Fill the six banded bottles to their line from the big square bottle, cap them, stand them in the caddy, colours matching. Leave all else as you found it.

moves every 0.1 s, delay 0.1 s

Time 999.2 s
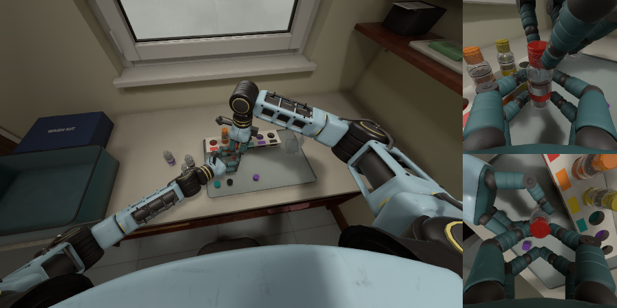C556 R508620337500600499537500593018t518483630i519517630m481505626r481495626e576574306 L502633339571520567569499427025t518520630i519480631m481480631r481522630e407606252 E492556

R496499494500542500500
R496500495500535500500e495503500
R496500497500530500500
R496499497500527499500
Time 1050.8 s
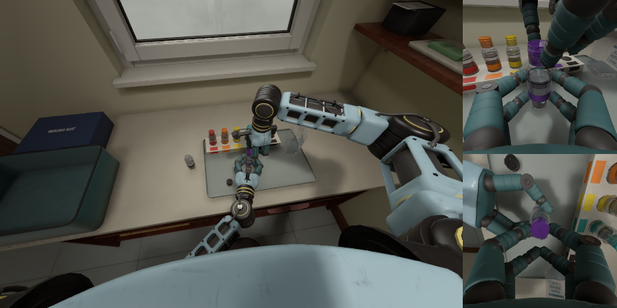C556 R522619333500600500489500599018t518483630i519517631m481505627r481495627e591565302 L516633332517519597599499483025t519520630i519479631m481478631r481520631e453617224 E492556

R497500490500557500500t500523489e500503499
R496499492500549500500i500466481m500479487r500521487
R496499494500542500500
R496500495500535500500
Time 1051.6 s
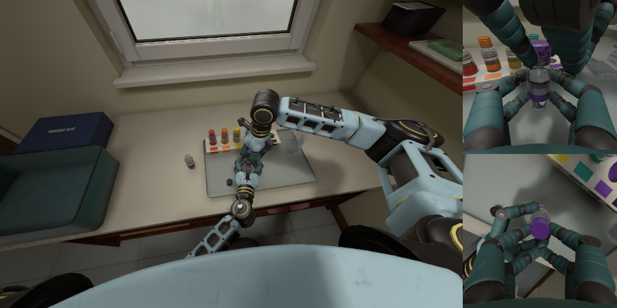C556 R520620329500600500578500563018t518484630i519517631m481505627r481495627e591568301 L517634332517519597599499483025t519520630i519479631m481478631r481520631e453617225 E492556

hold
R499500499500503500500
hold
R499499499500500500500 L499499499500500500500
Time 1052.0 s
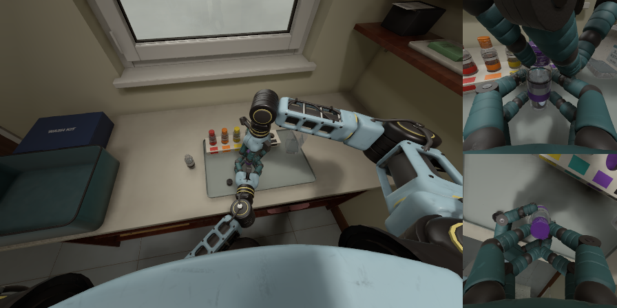C556 R519620328500600500584500554018t518484630i519517631m481505627r481495627e591569302 L517634332517519597599499483025t519520630i519479631m481478631r481520630e453617225 E492556

hold
hold
hold
hold
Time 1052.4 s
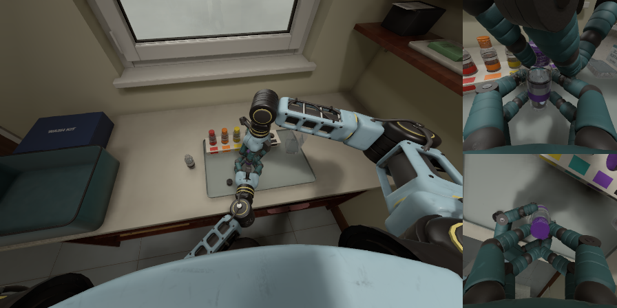C556 R519620328500600500584500555018t518484630i519517631m481505627r481495627e591569302 L517634332518519597598499482025t519520630i519479631m481478631r481520630e453617225 E492556

hold
hold
hold
hold
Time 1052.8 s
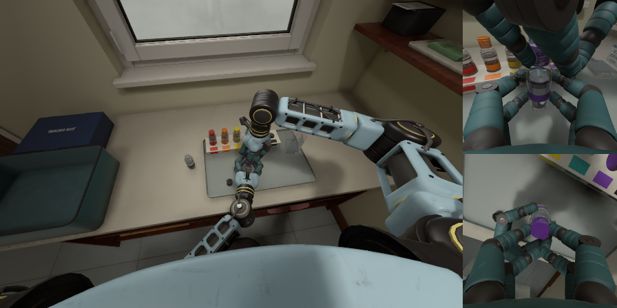C556 R519620328500600500584500555018t518484630i519517631m481505627r481495627e591569302 L517634332517519597598499482025t519520630i519479631m481478631r481520630e453617225 E492556

hold
Lt500485495i500525490m500526490r500475490
L499499498t500494497i500515494m500516494r500486495
L499499497t500507500i500498499m500499499r500504500
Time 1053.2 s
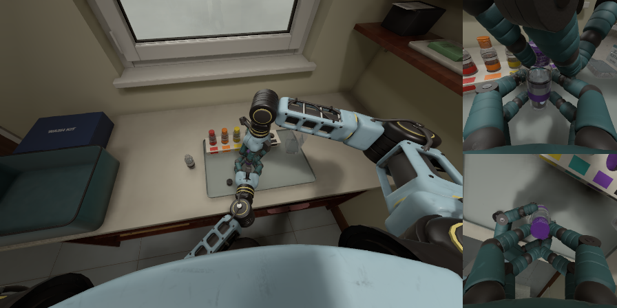C556 R519620328500600500584500555018t518484630i519517631m481505627r481495627e591569302 L517634332517519597598499482025t519520630i519479631m481477631r481520630e453617225 E492556

R500498501500500500500 L499499495t500514501i500488500m500489500r500513501
R504493509500497500500 L497497486t500514501i500487500m500488500r500515501
R508487519500493500500t500520491i500469484m500482489r500518489 L492495477i500488500m500489500r500513500
R515486534500483500500t500514495i500477490m500490495r500510495 L479495472500501500500t500503500i500495500m500495500r500506500
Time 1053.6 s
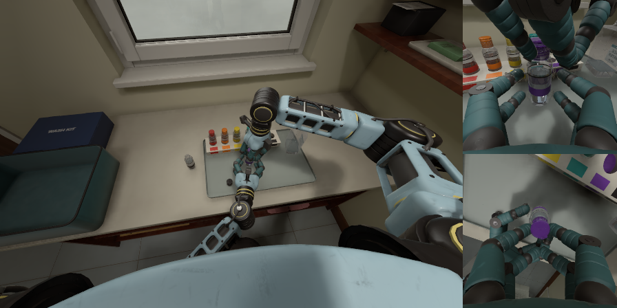C556 R520618330500600500583500557018t519484630i519517631m481505627r481495627e591568302 L516633329517519597598499483048t519533631i519469631m481468631r481531631e453617223 E492556

R520488547501472500500t500511497i500483494m500495498r500505498 L464495474501502500500m500499500r500501500
R524492556501461500500t500512496i500481493m500493497r500507497 L444498482501505500500
R526496559501455500500t500514495i500478491m500490495r500510495 L428499491501507500500
R526498559501454500500t500515494i500476489m500489494r500511494 L419500497502510499500e432488478
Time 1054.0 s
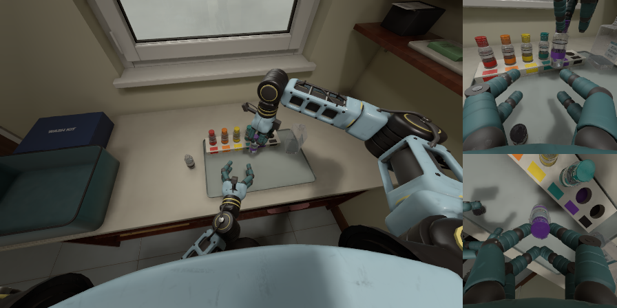C556 R526615344500600500564500577019t518483631i519518631m481506628r481494628e590565303 L506632322520519596598499480053t519534631i519465631m481466631r481535631e442617214 E492556

R525499556501458500500t500517493i500473487m500486492r500514492 L415500499502511499500e438482477
R522501548501467499500t500518492i500471486m500484491r500516491 L415499500502511500500e444478477
R518503539501476499500t500520491i500468484m500482489r500519489 L416498500503510500500e448476483
R511507526501485500500i500468483m500481489 L422499502503509500500e455476489
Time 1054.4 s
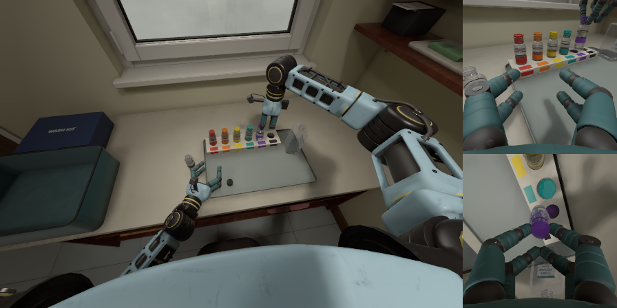C556 R536615365500600499517501599018t518484630i519518631m481505627r481495627e586563306 L475633321534518592594499466053t519534631i519465631m481466631r481534631e419612207 E492556

R506511514t500520491 L431503503502507500500
R503509506m500482489 L448509506502504500500
Rt500518492i500472486m500485491r500515491 L465515509501502500500
Rt500512496i500481492m500493497r500507497 L483519511
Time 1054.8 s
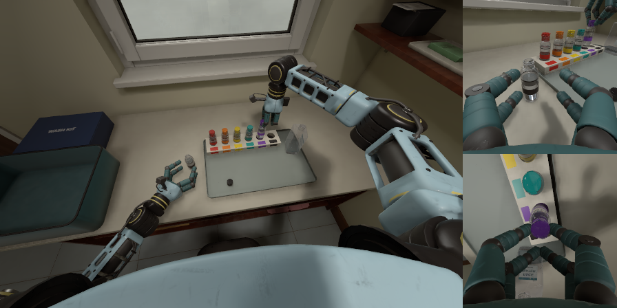C556 R538618370500600499507501600018t518484630i519518631m481505627r481495627e583563307 L454635323542516589591500458053t519534631i519465631m481466631r481534631e406605204 E492556

R501500499501500499500t500509497i500484494m500497498r500503498 L495520510
L500514507
Ri500484494m500496498r500504498
hold
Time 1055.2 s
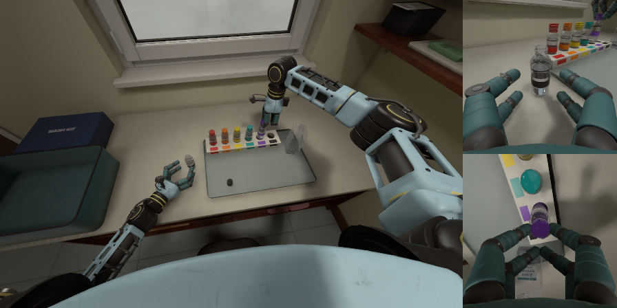C556 R539619370500600500507500600019t518483631i519518631m481506627r481494628e582563307 L451641326542516589591500458053t519534631i519465631m481466631r481534631e408607207 E492556

hold
hold
hold
hold
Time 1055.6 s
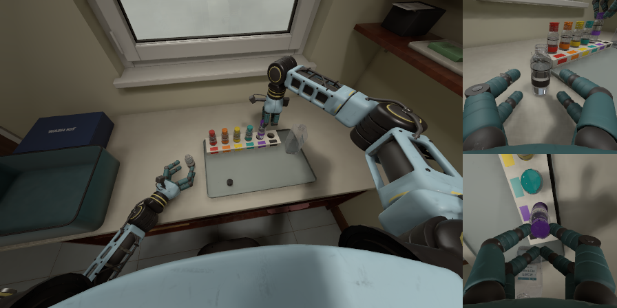C556 R539619370501600500507500600019t518483631i519518631m481506627r481494628e582563307 L451641326542516589591500458053t519534631i519465631m481466631r481534631e408608207 E492556

hold
hold
hold
hold
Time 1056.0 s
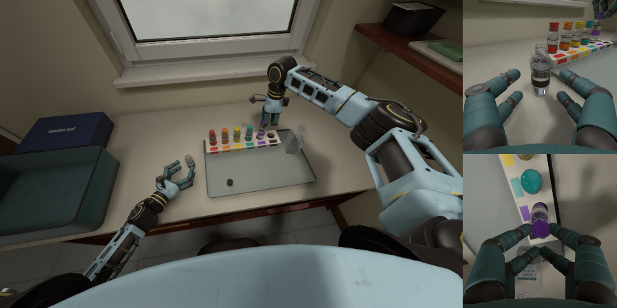C556 R539619370501600500507500600019t518483631i519518631m481506627r481494628e582563307 L451641326542516589591500458053t519534631i519465631m481466631r481534631e408607207 E492556

hold
hold
hold
hold
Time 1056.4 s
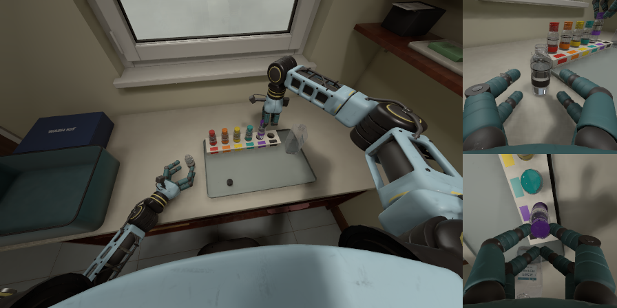C556 R539619370501600500507500600019t518483631i519518631m481506627r481494628e582563307 L451641326542516589591500458053t519534631i519465631m481466631r481534631e408607207 E492556

hold
hold
hold
hold
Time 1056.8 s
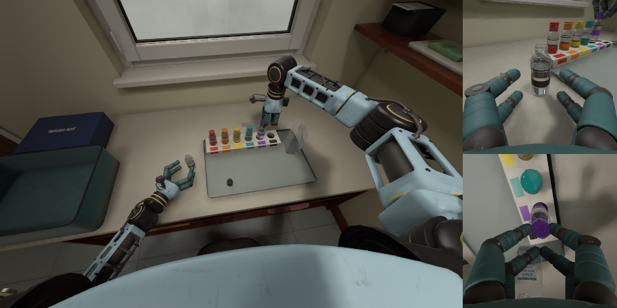C556 R539619370501600500507500600019t518483631i519518631m481506627r481494628e582563307 L451641326542516589591500458053t519534631i519465631m481466631r481534631e408607207 E492556

hold
Lt500498500i500502500m500502500r500498500
R500500499501500501500 L501500501t500495500i500505500m500505500r500495500
R500502498503500502500 L502500503r500495500
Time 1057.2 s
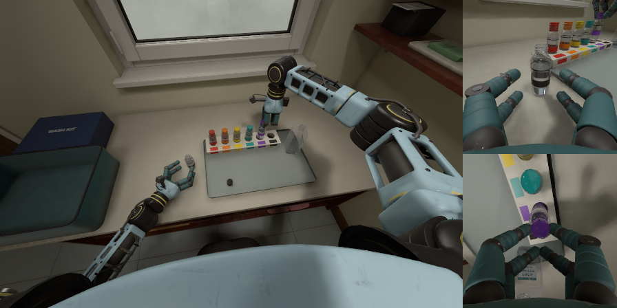C556 R539619370500600500507500600019t518483631i519518631m481506627r481494628e582563307 L451641326542516589591500458051t519533631i519466631m481467631r481534631e408607207 E492556

R500503498504500502500 L503501504t500499500i500501500m500501500r500499500
R501504499 L503501505t500495499i500508499m500508499r500492499
R501504499502500501500 L503500505t500499500i500501500m500502500r500498500
R500504499 L503500506t500495499i500508499m500508498r500492498
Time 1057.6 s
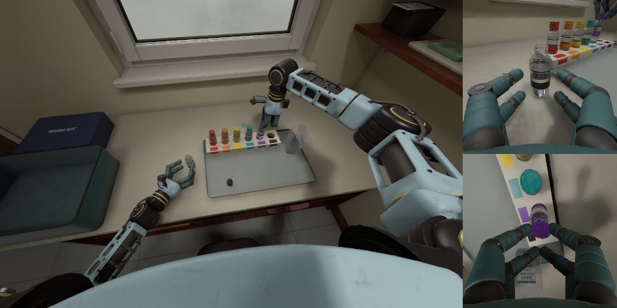C556 R538620370499600503507497600019t518483631i519518631m481506627r481494628e584564306 L452641328542516589591500458044t519530631i519470631m481470631r481530631e408608209 E492556

R500504499 L504500505t500501500i500499500m500499500r500501500
R500504499 L504500505
R500505499 L503500505501499500500t500502501
R500505499 L503501505
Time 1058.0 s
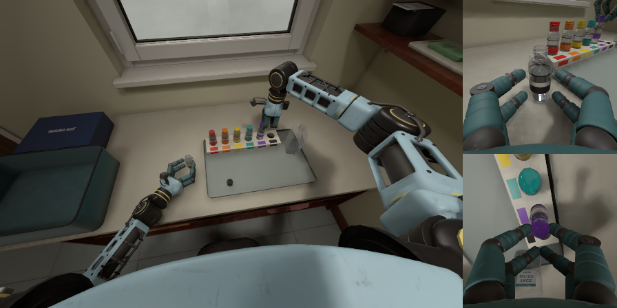C556 R539622370498600504507496600019t518483631i519518631m481506627r481494628e585565306 L453641330542516590591500458040t519528630i519473631m481473631r481527631e408609211 E492556

R500504499 L503501505
R500504499 L504500506
R500504499 L504500506
R500505499 Lm500499500
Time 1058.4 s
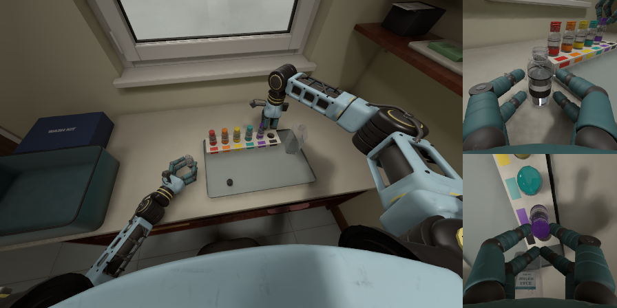C556 R539623370498600504507496600019t518483631i519518631m481506627r481494628e584566306 L454642332541515590591500459041t519529631i519472631m481472631r481528631e410610213 E492556

R500505499
R500504498
hold
Rt501511496i499483494m500495498r500505498
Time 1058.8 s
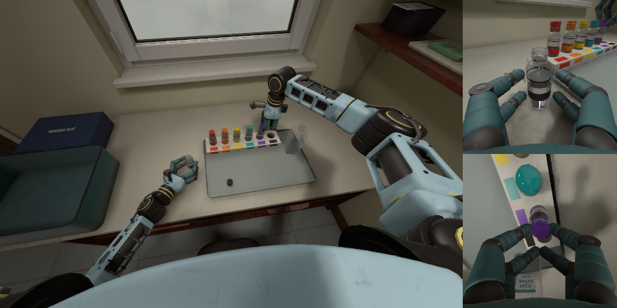C556 R539625370498600504507496600019t518483631i519518631m481506627r481494628e584566306 L455642333541515590591500459041t519529631i519472631m481472631r481528631e410611214 E492556

R500501499t501513495i499480492m500492496r500509496 L500500500
Rt500515494i499476490m500488494r500512494
R500499499t500517493i499473487m500485492r500515492
Rt500518492i499471486m500484491r500516491 L500499499
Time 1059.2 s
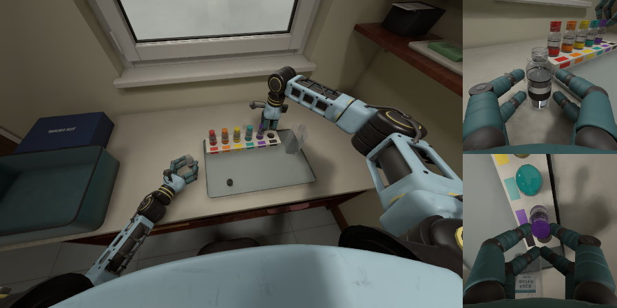C556 R539625370498600504507496600018t519484630i519518631m481506627r481495627e584566306 L455642333541515590591500459041t519529631i519472631m481472631r481528631e410611214 E492556

Ri499471486
Ri499471486
hold
hold
